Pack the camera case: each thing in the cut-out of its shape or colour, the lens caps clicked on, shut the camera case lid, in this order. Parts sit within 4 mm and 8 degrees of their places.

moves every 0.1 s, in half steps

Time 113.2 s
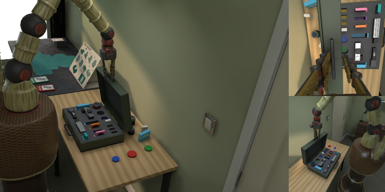C529 R468707677507600504412508453028e410567617

R497478497
R498458493500498500514
R513448486500492500500
R536456476500486500500
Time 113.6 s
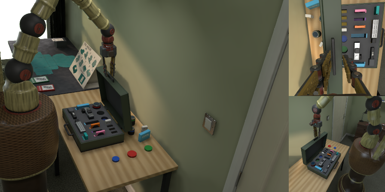C529 R469701676507600504413508451028e408565614

R567468466499478502500
R591480457499470502500
R603488453499464502500
R600490454500462500500
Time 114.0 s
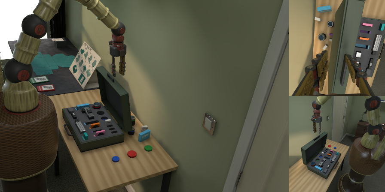C529 R485697669505600505424507435042e415566611

R592492453498460499500
R587494456498460499500
R582500458498462499500
R581510460498462499500
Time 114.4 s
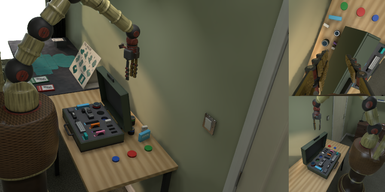C529 R502696662502600505442506419042e426571609

R578522463498460499500
R573532466498460499500
R566542468498460499500
R557552471499462497500
